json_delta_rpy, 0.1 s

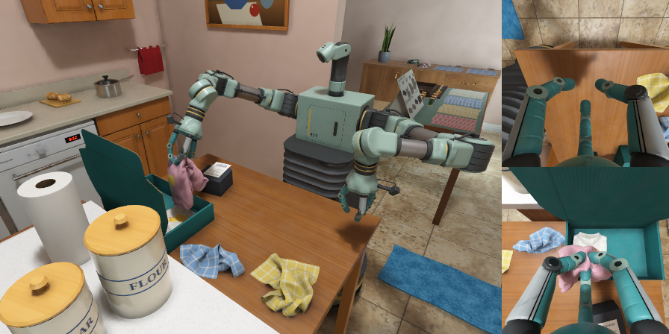R 692 -241 255, 61 0 -80, -40 -87 -30, 5, tips 0 -6 146, 6 9 147, -12 8 140. L 434 278 129, 0 0 -100, 86 50 0, 36, tips 0 26 146, 23 -13 147, -23 -13 147. Base. Camera 1204 470 710, -68 -54 -50, -61 79 -1

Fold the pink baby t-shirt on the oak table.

{"right": {"position": {"x": 15.1, "y": -6.1, "z": -2.5}, "rotation": {"roll": 0.0, "pitch": -0.7, "yaw": 0.0}, "grip": 0.20}}
